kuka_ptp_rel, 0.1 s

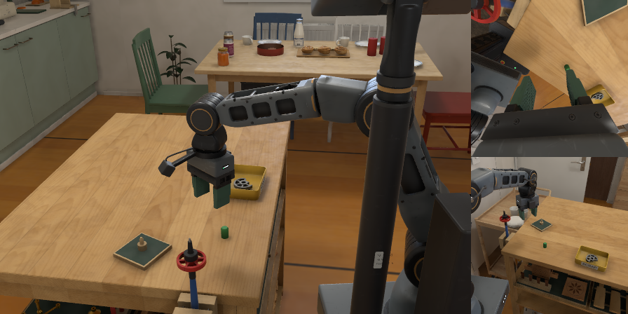R joints -69 17 87 0 75 118, 225 432 1038, 0 1 -100, 75 66 1, 55. Torso joints 410. Base. Camera -687 399 1579, 90 -2 -44, -4 -100 -2

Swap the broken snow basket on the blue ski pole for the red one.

PTP_REL {A1 1.76, A2 0.99, A3 1.49, A4 -0.16, A5 -2.67, A6 -2.25}
